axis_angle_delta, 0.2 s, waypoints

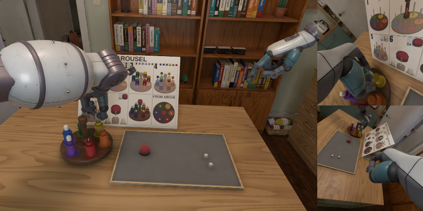R 802 -261 251, 0 0 -100, 39 92 0, 0, tips 44 96 117, 40 136 150, 8 50 80. L 843 356 97, 1 0 -100, -63 -78 0, 2, tips 24 -42 133, 27 -72 135, 9 -56 79. Camera 181 204 530, 86 -10 -50, -10 -99 3

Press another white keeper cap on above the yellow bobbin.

right position: 0.0 0.0 0.0; thumb: 0.1 0.0 0.0; index: 0.0 0.0 0.0; middle: 0.0 -0.1 0.0
left position: 0.0 0.0 0.0; rotation: -0.10 -0.17 0.98 0.5; gripper: 0.0; thumb: 0.1 -0.6 -0.2; index: 0.1 0.5 -0.2; middle: 0.0 0.0 0.0
